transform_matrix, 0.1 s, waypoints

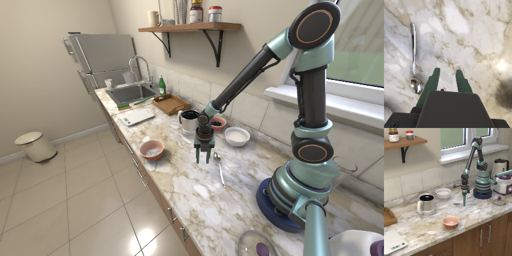R 309 118 63, 0 0 -100, 64 77 0, 32. Camera 47 403 523, 62 -52 -58, -65 -76 0
matrix: -0.765 0.644 0.002 0.309 0.644 0.765 0.001 0.118 -0.001 0.002 -1.000 0.063; gripper: 0.032

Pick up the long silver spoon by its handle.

matrix: -0.764 0.645 0.008 0.282 0.645 0.764 0.008 0.102 -0.001 0.011 -1.000 0.063
